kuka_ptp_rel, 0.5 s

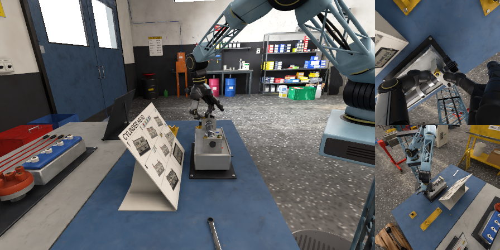R joints -55 47 -58 101 39 62 80, 687 151 171, -7 -10 -99, -12 -99 11, 24, tips 0 -25 158, 30 116 163, 0 23 160, -30 119 162. Torso joints 548. Base. Camera 149 944 465, 60 -73 -33, -78 -62 -3

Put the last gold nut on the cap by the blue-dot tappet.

PTP_REL {A1 -0.09, A2 -0.38, A3 -0.27, A4 -0.17, A5 -0.39, A6 0.43, A7 0.15}
GRIP(24.7)
SET_index({index_x 0.0, index_y 3.1, index_z -2.6})
SET_ring({ring_x 0.0, ring_y 2.0, ring_z -1.0})
